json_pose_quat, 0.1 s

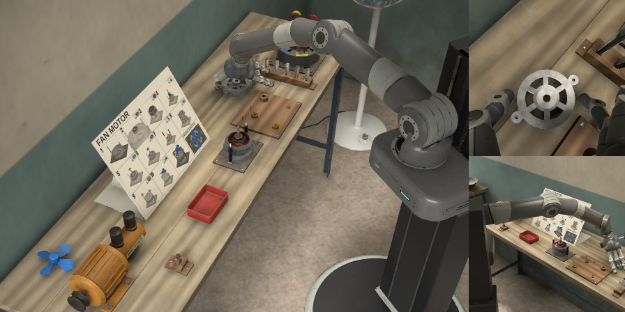R 204 -832 30, -13 -44 -89, -97 25 2, 116, tips 0 -71 176, 30 122 159, 0 69 179, -30 125 157. Base. Camera 1038 910 1442, -31 -66 -68, -90 43 -1
{"arm": {"position": [0.204, -0.832, 0.030], "rotation": [0.190, 0.596, -0.768, 0.137], "gripper": 0.116, "thumb": [0.000, -0.071, 0.176], "index": [0.030, 0.122, 0.159], "middle": [0.000, 0.069, 0.179], "ring": [-0.030, 0.125, 0.157]}, "base": [0.000, 0.000, 0.000]}

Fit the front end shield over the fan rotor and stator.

{"arm": {"position": [0.204, -0.832, 0.028], "rotation": [0.191, 0.596, -0.768, 0.138], "gripper": 0.108, "thumb": [0.000, -0.065, 0.176], "index": [0.030, 0.125, 0.157], "middle": [0.000, 0.065, 0.179], "ring": [-0.030, 0.124, 0.157]}}
